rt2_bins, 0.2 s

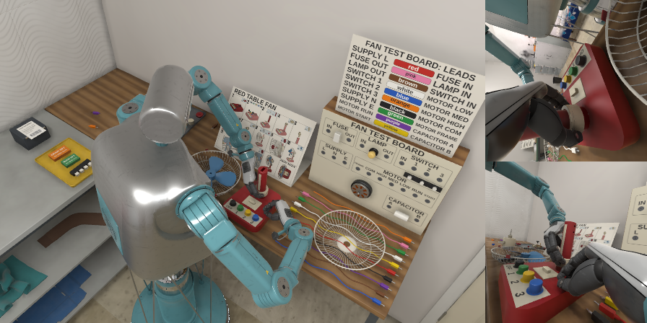R 394 -92 53, -22 72 -66, 57 65 51, 0, tips 14 41 123, 21 51 125, 4 49 124. L 427 -2 70, 43 -39 -82, 68 74 0, 50, tips 15 -13 124, 20 -78 125, 5 -78 126. Base. Camera -235 -810 1281, 41 57 -71, 83 -56 2

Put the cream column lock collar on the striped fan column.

0 128 128 128 128 128 128 255 128 128 128 128 128 128 128 128 128 128 128 128 128 128 77 162 128 128 128 128 128 128 128 128 128 128 128 128
